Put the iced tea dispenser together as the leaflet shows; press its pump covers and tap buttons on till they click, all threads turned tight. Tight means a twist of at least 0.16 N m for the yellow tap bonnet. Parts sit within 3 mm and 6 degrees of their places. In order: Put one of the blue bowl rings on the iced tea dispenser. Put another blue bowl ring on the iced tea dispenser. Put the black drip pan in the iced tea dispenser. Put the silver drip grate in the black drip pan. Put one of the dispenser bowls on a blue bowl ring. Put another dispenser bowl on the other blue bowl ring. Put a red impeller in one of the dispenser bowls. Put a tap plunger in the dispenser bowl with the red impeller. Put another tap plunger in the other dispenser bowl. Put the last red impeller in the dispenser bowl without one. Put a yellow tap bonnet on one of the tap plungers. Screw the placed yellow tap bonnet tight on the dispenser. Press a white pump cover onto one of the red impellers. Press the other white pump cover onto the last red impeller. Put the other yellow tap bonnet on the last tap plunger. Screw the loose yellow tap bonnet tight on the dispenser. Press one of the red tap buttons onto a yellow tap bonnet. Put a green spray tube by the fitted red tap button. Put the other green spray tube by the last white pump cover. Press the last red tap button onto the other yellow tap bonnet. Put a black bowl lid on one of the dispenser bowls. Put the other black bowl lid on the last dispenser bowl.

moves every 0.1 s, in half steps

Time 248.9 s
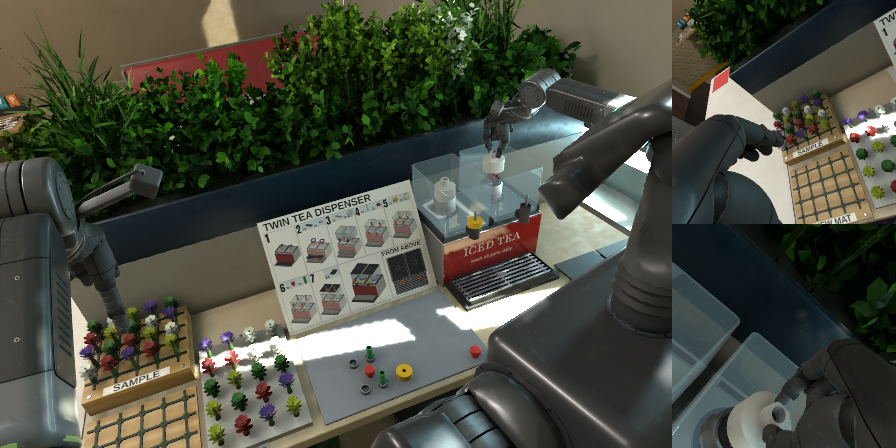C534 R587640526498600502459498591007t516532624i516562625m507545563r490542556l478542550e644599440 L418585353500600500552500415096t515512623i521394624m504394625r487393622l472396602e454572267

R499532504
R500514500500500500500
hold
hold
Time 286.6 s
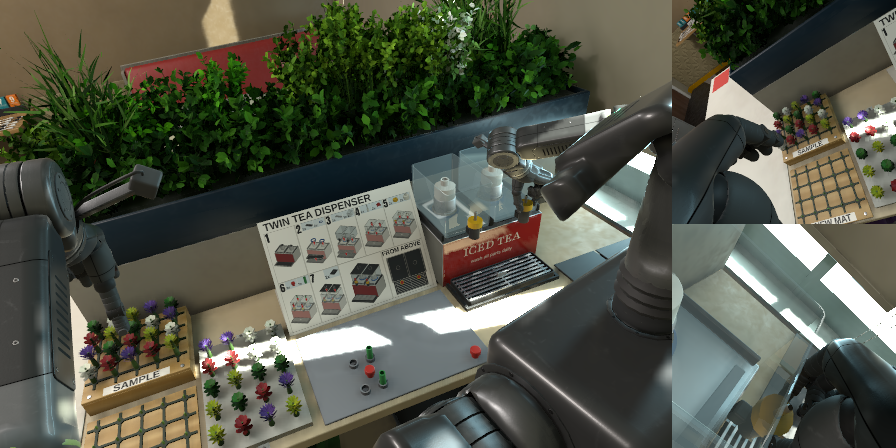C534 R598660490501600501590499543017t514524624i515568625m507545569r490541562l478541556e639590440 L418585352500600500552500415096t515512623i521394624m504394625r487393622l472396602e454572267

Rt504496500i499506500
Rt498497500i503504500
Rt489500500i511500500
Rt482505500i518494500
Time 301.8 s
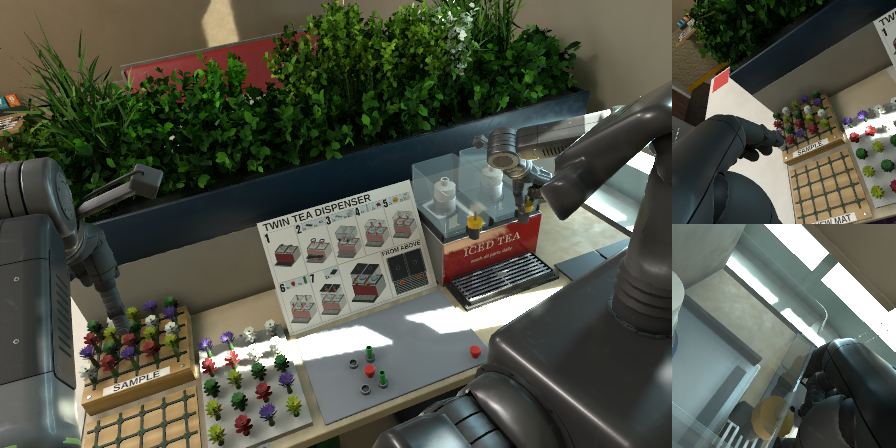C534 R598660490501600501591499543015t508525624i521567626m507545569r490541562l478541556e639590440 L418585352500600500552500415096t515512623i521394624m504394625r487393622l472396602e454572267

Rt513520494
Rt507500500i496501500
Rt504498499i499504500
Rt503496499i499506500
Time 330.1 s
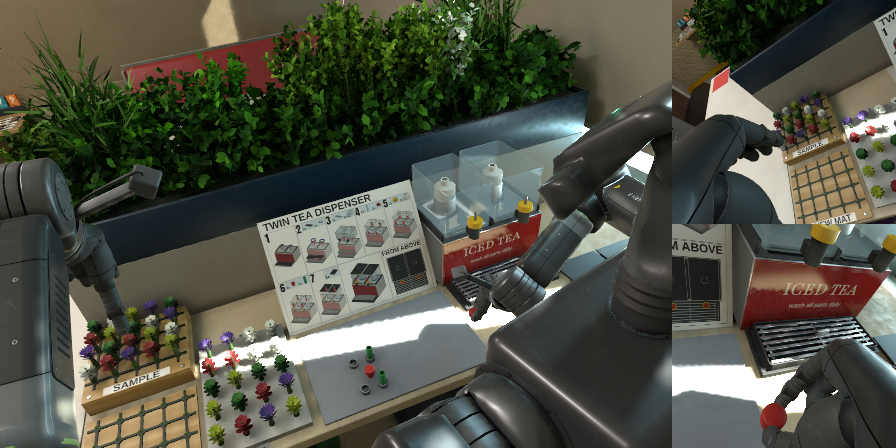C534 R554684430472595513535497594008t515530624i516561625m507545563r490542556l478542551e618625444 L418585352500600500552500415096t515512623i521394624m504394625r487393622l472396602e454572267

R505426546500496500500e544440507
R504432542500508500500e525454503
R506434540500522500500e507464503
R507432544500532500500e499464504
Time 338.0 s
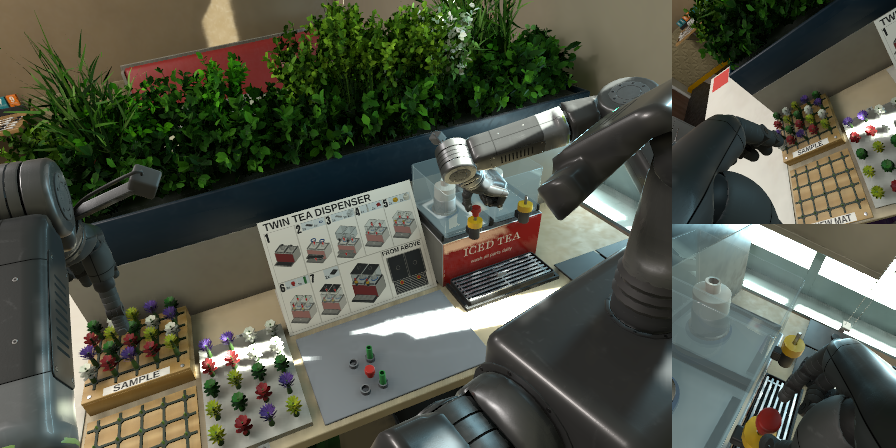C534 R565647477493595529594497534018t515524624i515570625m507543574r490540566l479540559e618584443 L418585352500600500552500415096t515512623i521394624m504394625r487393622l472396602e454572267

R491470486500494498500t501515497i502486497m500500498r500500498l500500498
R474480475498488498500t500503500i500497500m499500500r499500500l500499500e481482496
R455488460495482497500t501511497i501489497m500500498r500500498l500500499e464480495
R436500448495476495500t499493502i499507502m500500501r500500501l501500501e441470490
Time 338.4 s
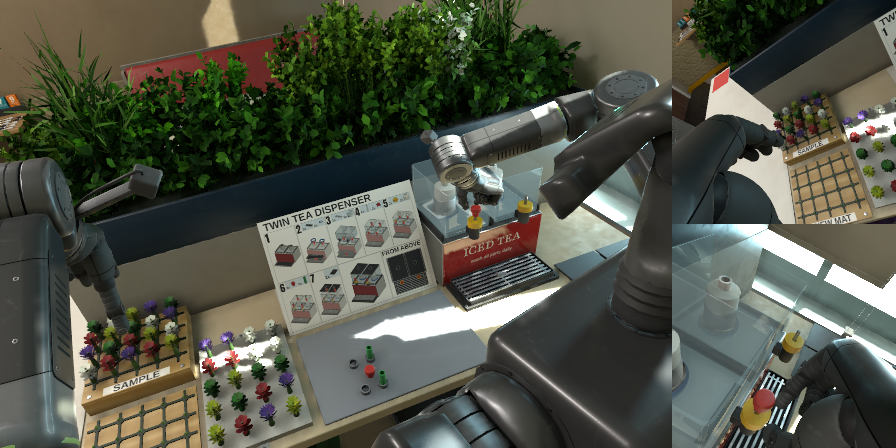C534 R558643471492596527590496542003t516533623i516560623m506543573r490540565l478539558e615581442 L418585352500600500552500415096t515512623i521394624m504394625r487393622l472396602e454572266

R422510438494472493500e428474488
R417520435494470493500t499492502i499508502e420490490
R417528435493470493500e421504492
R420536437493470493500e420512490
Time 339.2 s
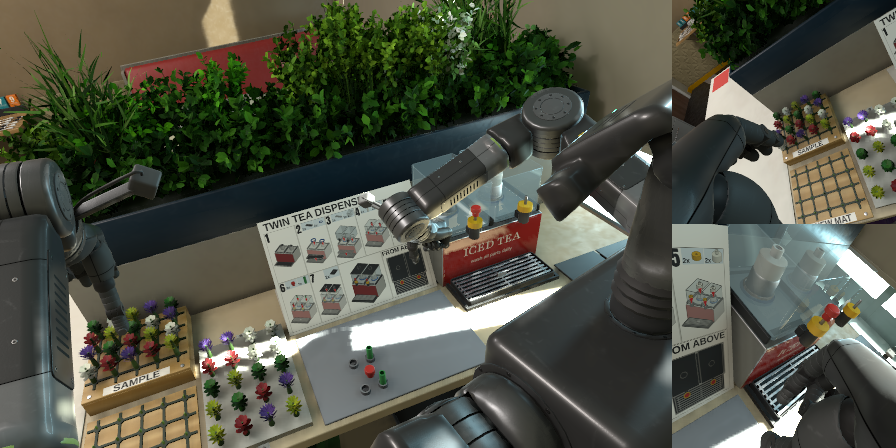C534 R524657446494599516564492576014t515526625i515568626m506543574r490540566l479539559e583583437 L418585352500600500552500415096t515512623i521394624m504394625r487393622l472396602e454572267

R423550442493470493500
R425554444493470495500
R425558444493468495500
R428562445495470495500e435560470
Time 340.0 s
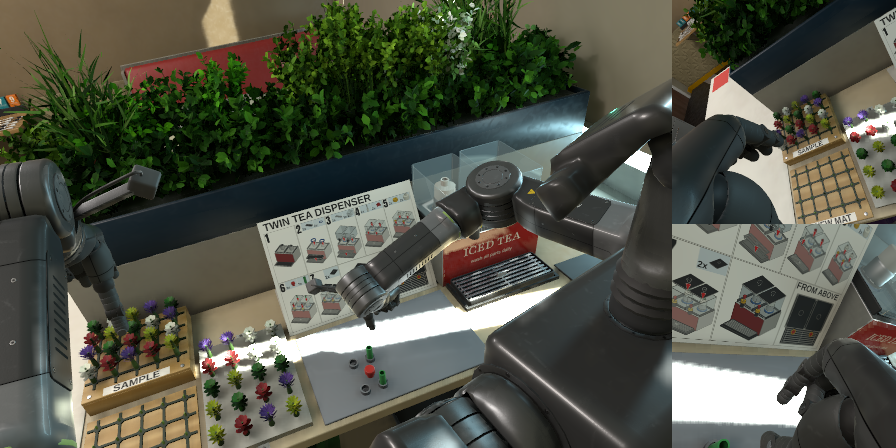C534 R496683425499600505527496596014t515526625i515568626m506543574r490540566l479539559e559610427 L418585352500600500552500415096t515512623i521394624m504394625r487393622l472396602e454572267

R469572476495476497500e485588477
R485558489498484498500e499574484
R495542497e504558489
R502522500e503534493
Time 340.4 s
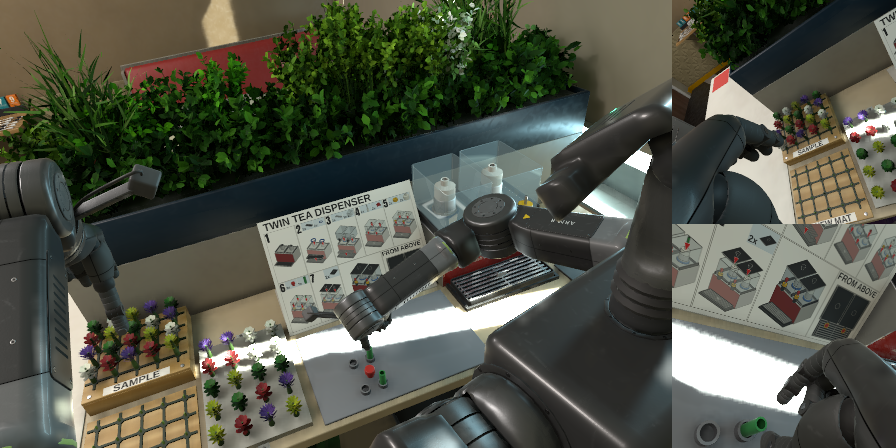C534 R492694422501600503518497598014t515526625i515568626m506543574r490540566l479539559e558625424 L418585352500600500552500415096t515512623i521394624m504394625r487393622l472396602e454572267

hold
hold
hold
R502514500e501520494
R502530500e504540489
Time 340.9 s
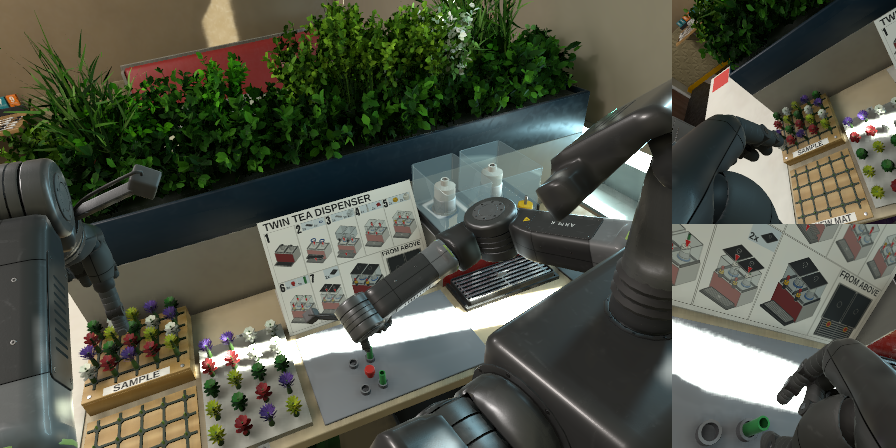C534 R492695422501600503518496598014t515526625i515568626m506543574r490540566l479539559e558627423 L418585352500600500552500415096t515512623i521394624m504394625r487393622l472396602e454572267

R504538501e505550487
R504532501e505544487
R502518500e504528489
R502506500
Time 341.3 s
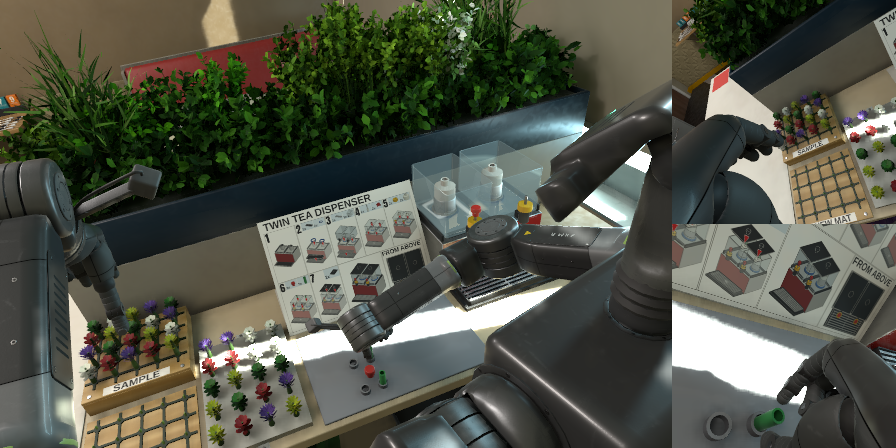C534 R492702422501600503518497598014t515526625i515568626m506543574r490540566l479539559e560636421 L418585352500600500552500415096t515512623i521394624m504394625r487393622l472396602e454572267

hold
Rt500504500i500497500
Rt500507500i500494500
Re501510496
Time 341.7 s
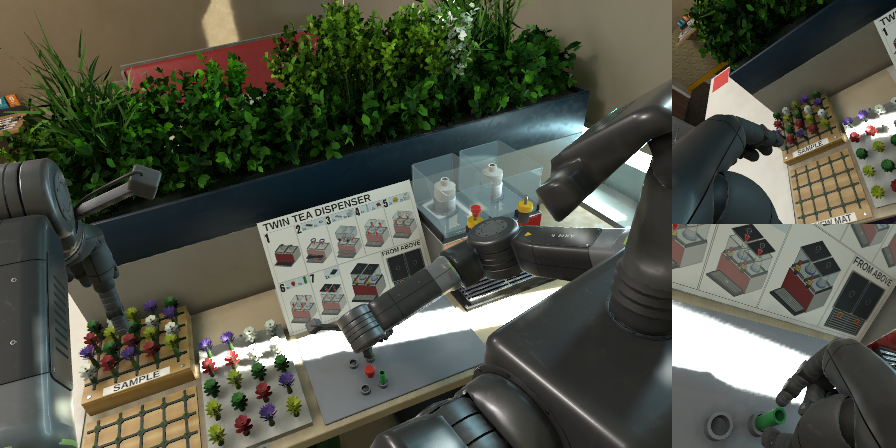C534 R492702422501600504518496598008t515530625i515564626m506543574r490540566l479539559e560636421 L418585352500600500552500415096t515512623i521394624m504394625r487393622l472396602e454572267

Rt500506500i500494500
R502500500t500505500i500494500
Rt500505500i501494500
Rt500501500
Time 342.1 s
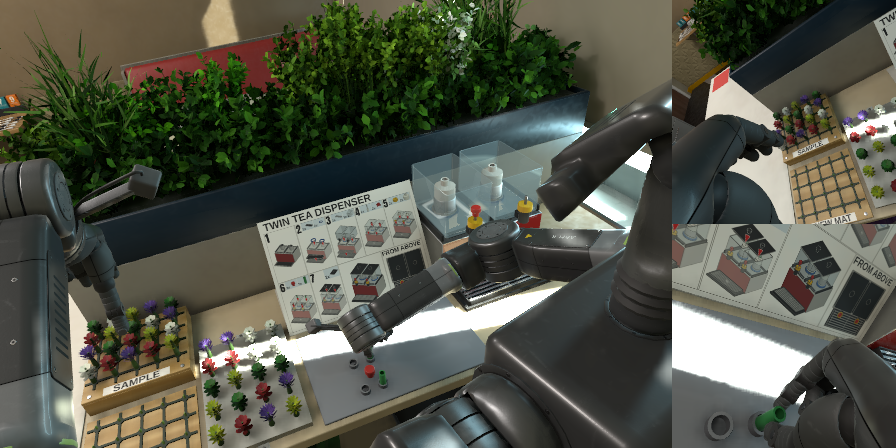C534 R492702422501600503518496598002t515534625i516559626m506543574r490540566l479539559e560637421 L418585352500600500552500415096t515512623i521394624m504394625r487393622l472396602e454572267

Rt501505498i501495498
Rt501510497i501491497m500500497r500500497l500500498
Rt501512496i501490496
Rt501512496i502489496m500500497r500500497l501500497
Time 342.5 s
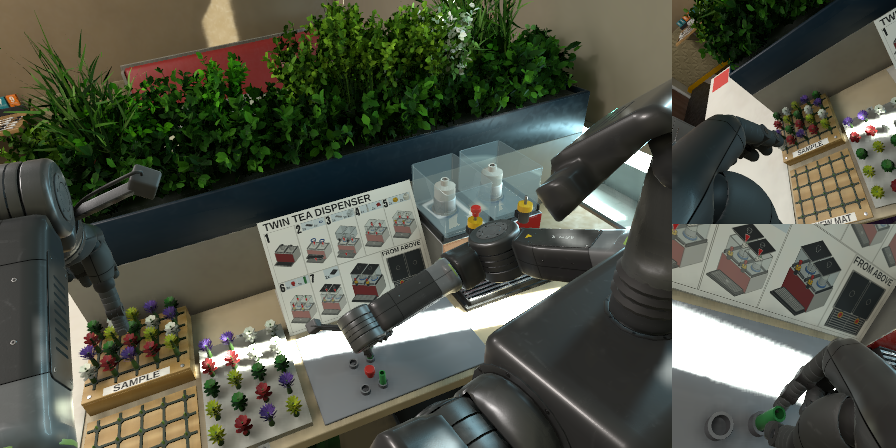C534 R492702422501600503518496598000t515535624i516558626m507543571r490540563l479539557e560637421 L418585352500600500552500415096t515512623i521394624m504394625r487393622l472396602e454572267

Rt501512496m500500497r500500497
Ri502489496m500500497r500500497l501500498e501510496
Rm500500497r500500497l500500498
Ri501488496m500500497r500500497l500500498
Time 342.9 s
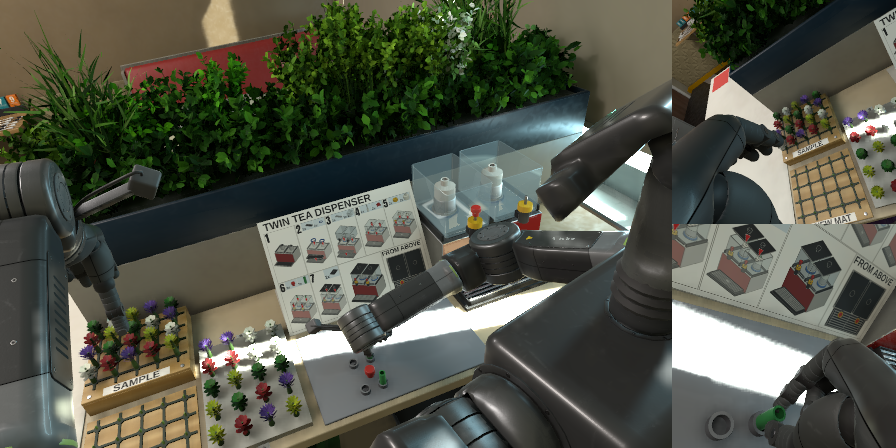C534 R492702422500600503518497598000t515536624i516558625m507543568r490540560l479540555e561639421 L418585352500600500552500415096t515512623i521394624m504394625r487393622l472396602e454572267

Rm500500497l500500498
Ri502488496m500500497r500501497l500501498
hold
R502488502t502512496m500501498l500501498
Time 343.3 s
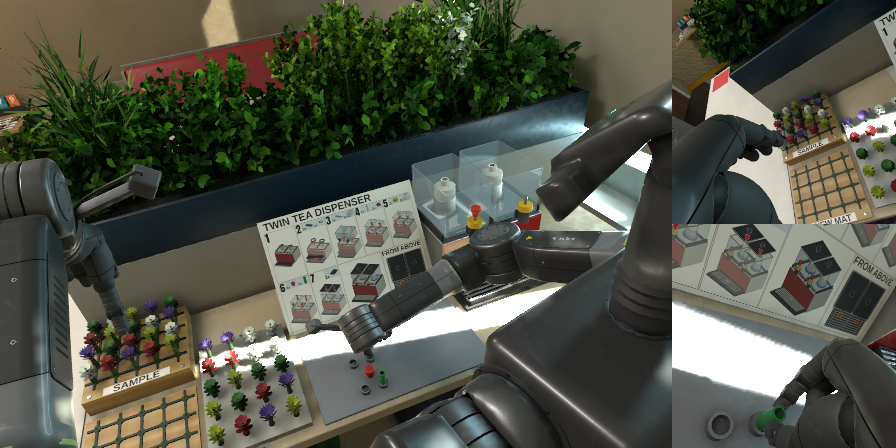C534 R492702422501600503518497598000t515536624i516558626m507544565r490541557l479540552e561639421 L418585352500600500552500415096t515512623i521394624m504394625r487393622l472396602e454572267

R502470502
R508446509500498500500m500501498r499501499l500501499
R516426519500492500500
R526412536500488500500
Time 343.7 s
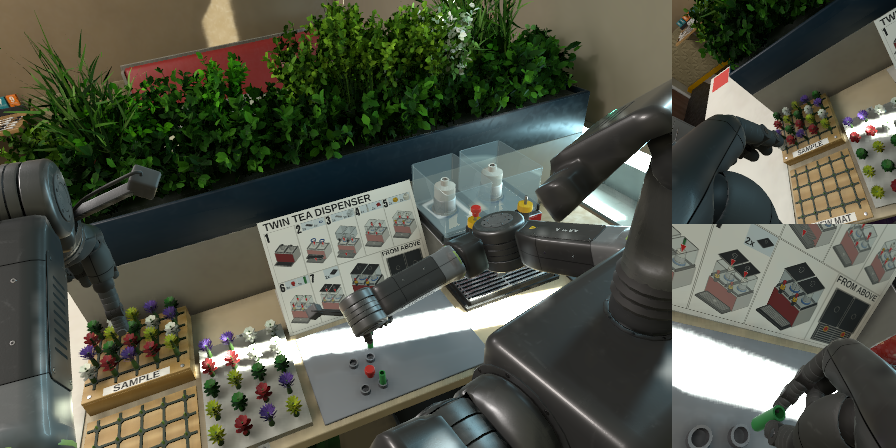C534 R494693424500600504516496599001t515536624i516558626m507545563r490541556l478541551e563635424 L418585352500600500552500415096t515512623i521394624m504394625r487393622l472396602e454572267

R532408547498486500500r500502499e539444551
R538406556498486500500
R541408561500486500500
R543412563500486498500
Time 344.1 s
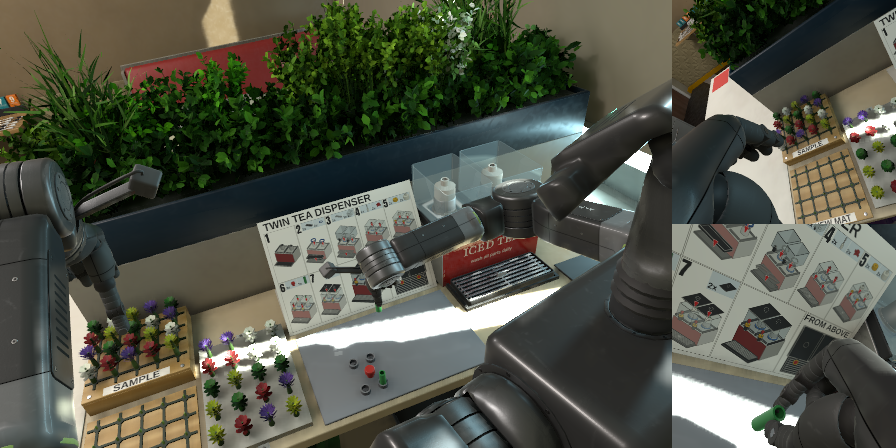C534 R501673436500600503505497600001t515536624i516558626m507545563r490543556l478542551e573624435 L418585353500600500552500415096t515512623i521394624m504394625r487393622l472396602e454572267

R544414565500486498500
R544416567500486500500e564446536
R547420570500486500500
R549422572500486500500
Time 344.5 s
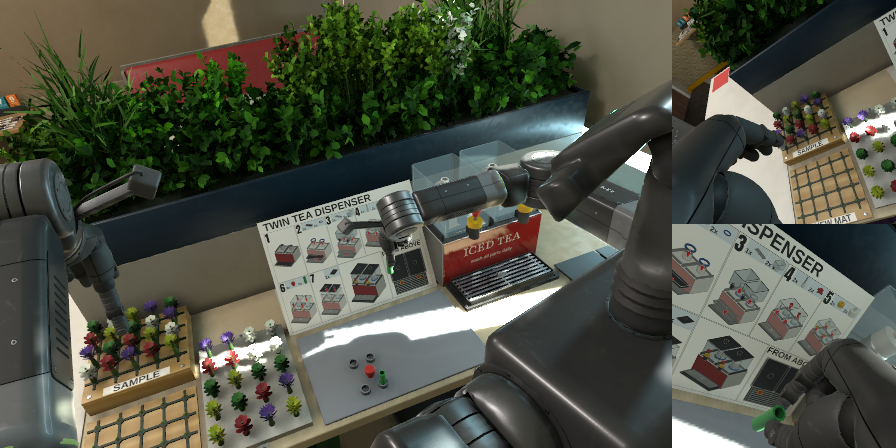C534 R510657449500600503495497600001t515536624i516558626m507545563r490543556l478542551e586614442 L418585352500600500552500415096t515512623i521394624m504394625r487393622l472396602e454572267

R549424572500488500500
R550426574500488500500
R552428577500486500500
R553434579500486500500e567464509
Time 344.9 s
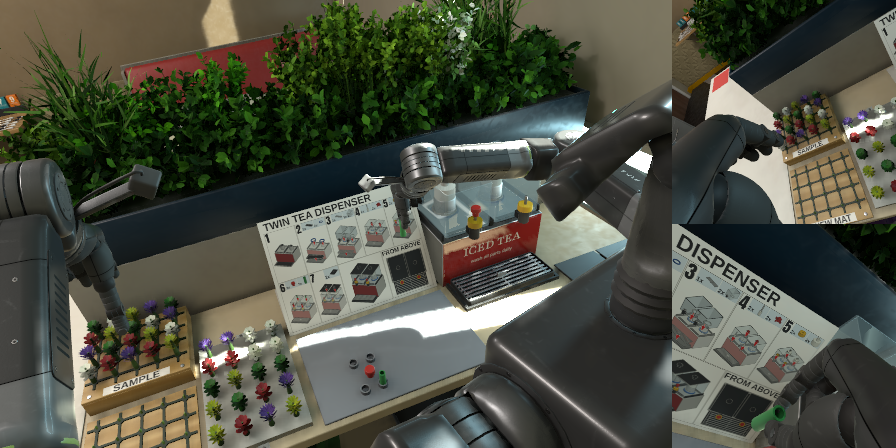C534 R520642464500600503486497599001t515536624i516558626m507545563r490543556l478542551e600607446 L418585352500600500552500415096t515512623i521394624m504394625r487393622l472396602e454572267

R555436581500486500500e564468505
R556440583502486500500e560472502
R558446584500486502500
R559452588500486502500
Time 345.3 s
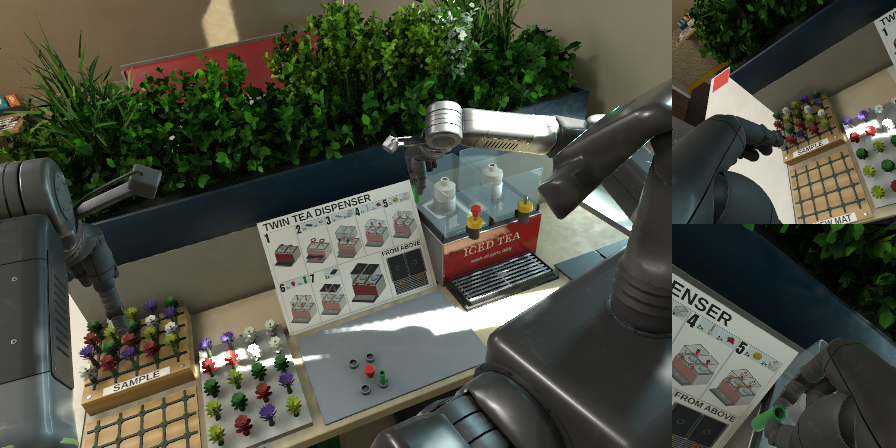C534 R531631481499600503477497597001t515536624i516558626m507545563r490543556l478542551e613601446 L418585352500600500552500415096t515512623i521394624m504394625r487393622l472396602e454572266

R561460590500486500500
R561470592502486500500
R564482593502486500500
R562500594500486502500e534504497
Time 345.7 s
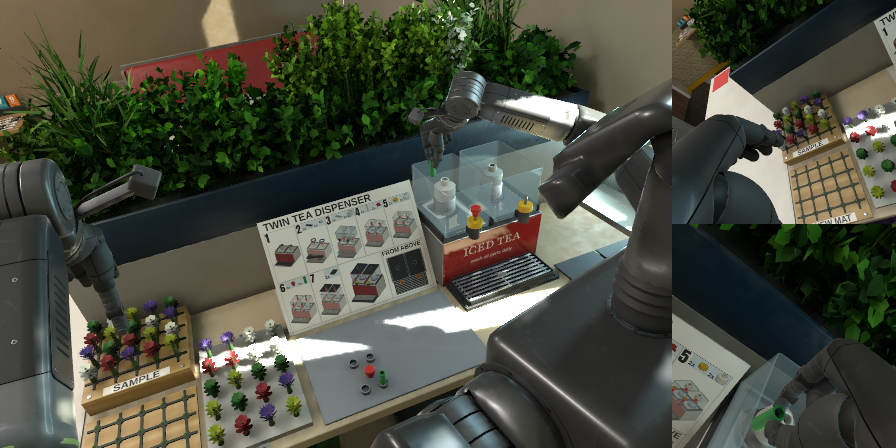C534 R543626499499600503467497594001t515536624i516558626m507545563r490543556l478542551e621600446 L418585352500600500552500415096t515512623i521394624m504394625r487393622l472396602e454572266

R558520586500486500500
R550534574500488500500
R537544554502490500500
R525544534502494502500
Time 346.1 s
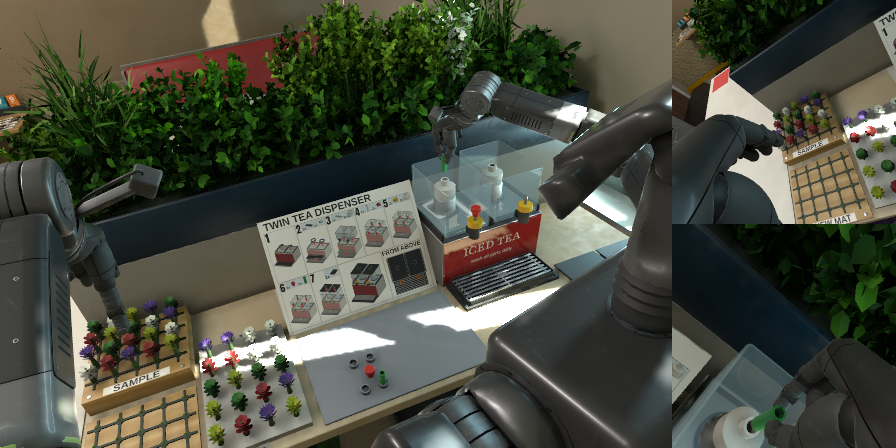C534 R551633512499600503460497591001t515536624i516558626m507545563r490543556l478542551e625603445 L418585353500600500552500415096t515512623i521394624m504394625r487393622l472396602e454572266

R513538516
R505526505
hold
R502502498500498500500
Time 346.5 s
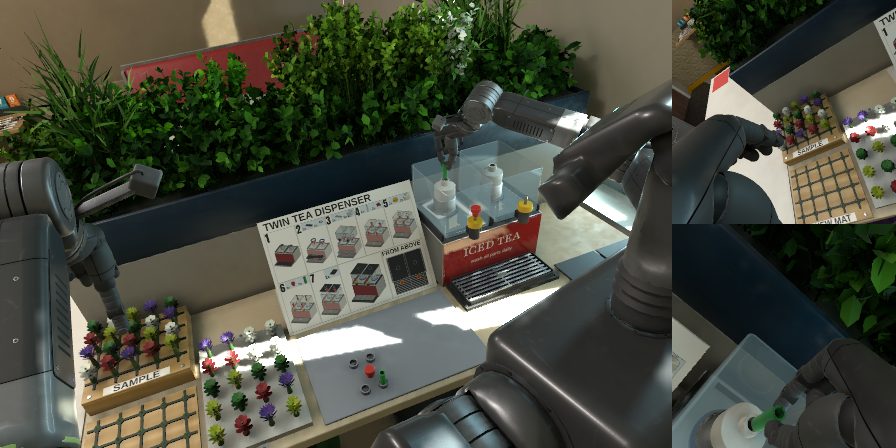C534 R552638514499600503459496591001t515536624i516558626m507545563r490543556l478542551e626606445 L418585353500600500552500415096t515512623i521394624m504394625r487393622l472396602e454572267

R502498498
R502498498500500500500
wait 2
R502498500
hold
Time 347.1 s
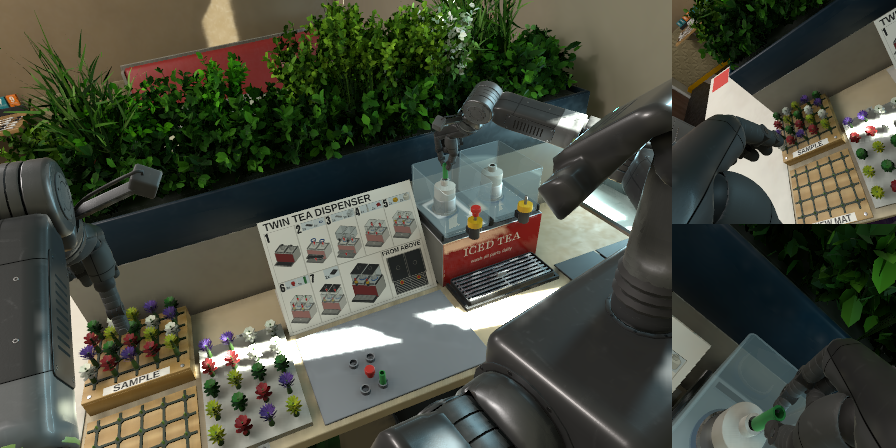C534 R552638514499600503459497591001t515536624i516558626m507545563r490543556l478542551e626606445 L418585353500600500552500415096t515512623i521394624m504394625r487393622l472396602e454572267

hold
R502500500503500504500
R502502500
R502506502
R502506500
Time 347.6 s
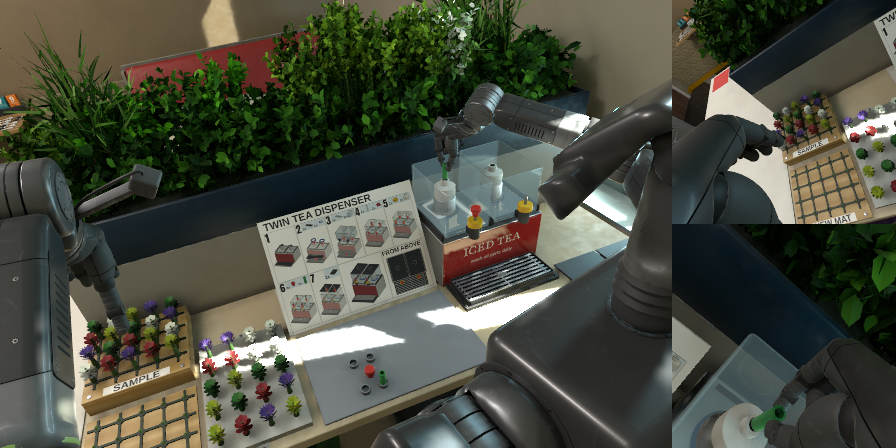C534 R552638514497600504459495591001t515536624i516558626m507545563r490543556l478542551e627607445 L418585353500600500552500415096t515512623i521394624m504394625r487393622l472396602e454572267

R502506500
R502506500
R502508500
R502510500
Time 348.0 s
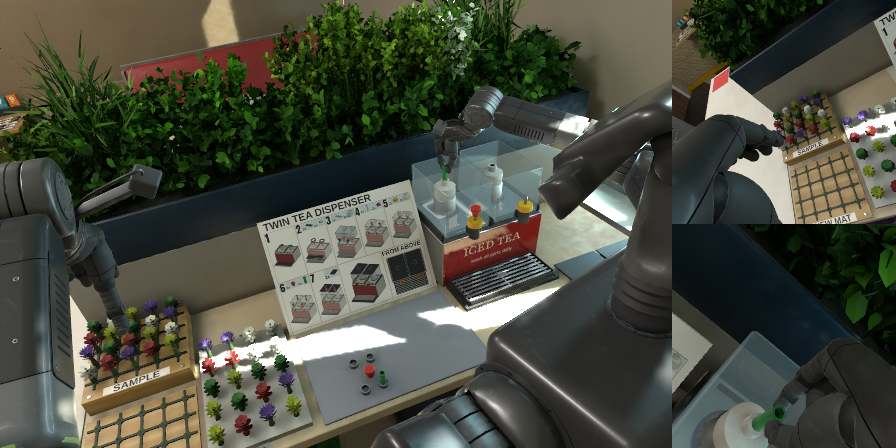C534 R552640514497600504459495591001t515536624i516558626m507545563r490543556l478542551e627608445 L418585353500600500552500415096t515512623i521394624m504394625r487393622l472396602e454572267

R502510500
R502510500
R502512500
R502508500
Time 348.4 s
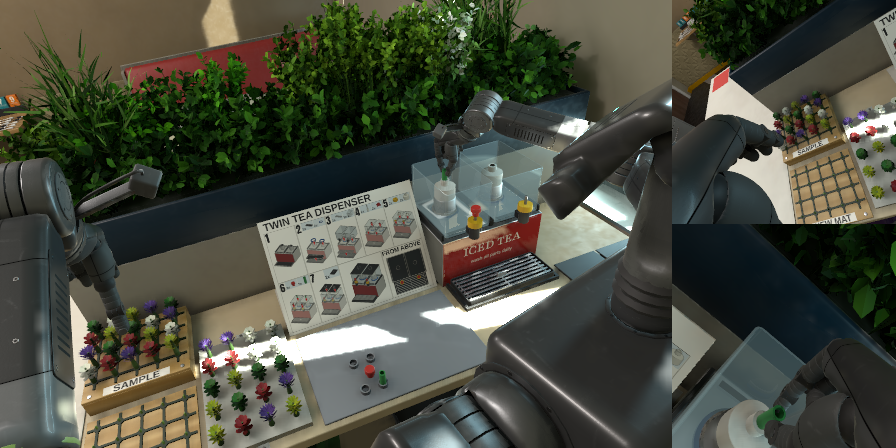C534 R552642514497600504459495591001t515536624i516558626m507545563r490543556l478542551e628609445 L418585353500600500552500415096t515512623i521394624m504394625r487393622l472396602e454572267

hold
hold
hold
hold
Rt500506498i501494498
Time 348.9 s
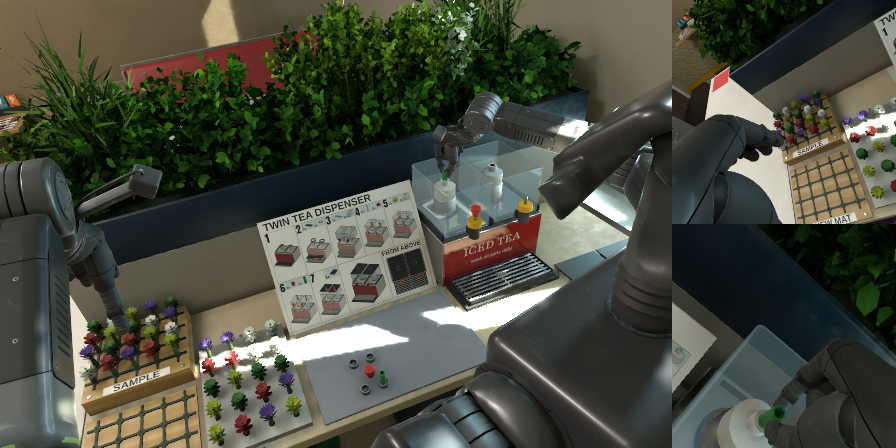C534 R552643514497600504459495591001t515536624i516558626m507545563r490543556l478542551e628609445 L418585353500600500552500415096t515512623i521394624m504394625r487393622l472396602e454572267

Rt500499500i500499500
Ri500501500
Rt500499500i500502500
Rt501499500i500502500
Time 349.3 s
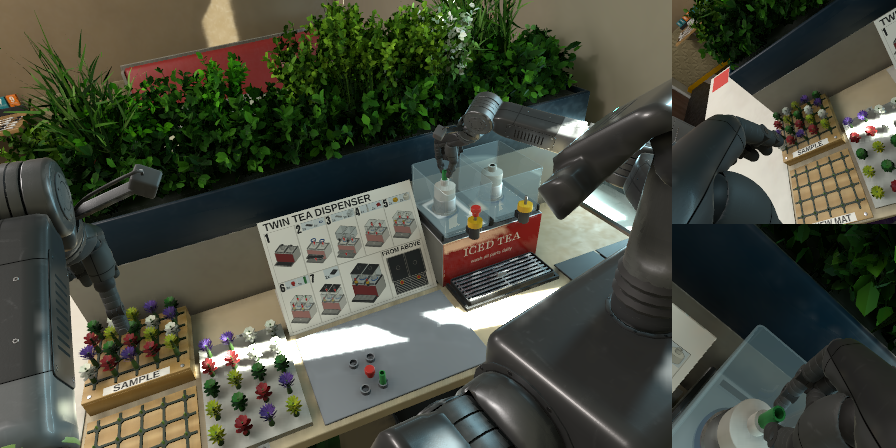C534 R552643514497600504459495591004t515533624i516560626m507545563r490543556l478542551e628609445 L418585353500600500552500415096t515512623i521394624m504394625r487393622l472396602e454572267

Rt500498500i499503500
Rt500493500i499506500m500499504r500498504l500500502
Rt500494500l500499503
Rm500499508r500498507l501497504
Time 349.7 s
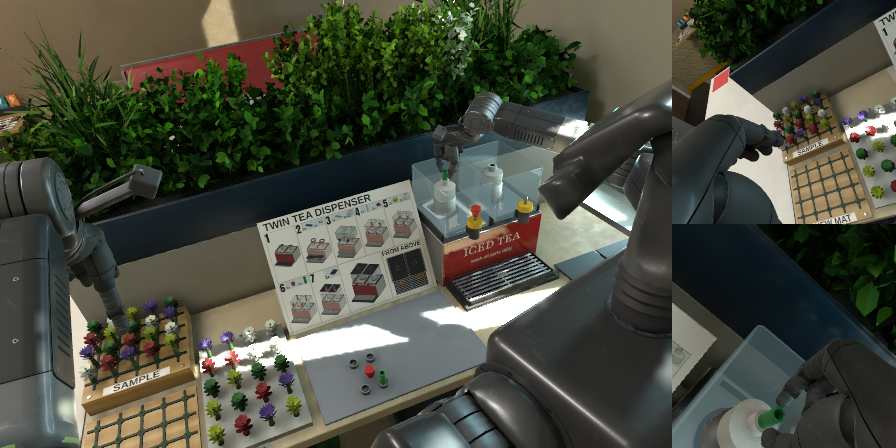C534 R552643514497600504459495591012t515528624i515566626m507544566r490541559l478541553e628609445 L418585353500600500552500415096t515512623i521394624m504394625r487393622l472396602e454572267

Rl501498505
Rr500499504l500500503
Rm499500502r500500502l500500503
Rm499500502r500500502
Rm500500502r500500502
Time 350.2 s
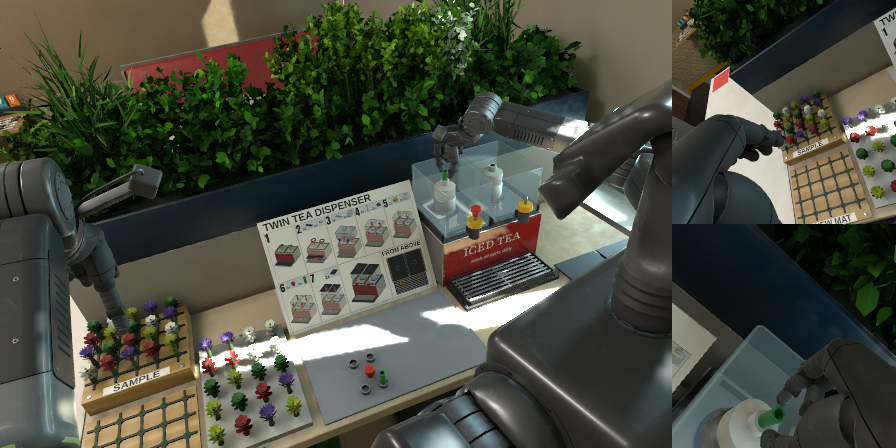C534 R552643514497600504459495591013t515527624i515567626m506543573r490540565l478539558e628609445 L418585353500600500552500415096t515512623i521394624m504394625r487393622l472396602e454572267

Rm500500502l501500501
hold
Rl500500501
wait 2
R504480497
R502464498t500498500i500501500
R499456494
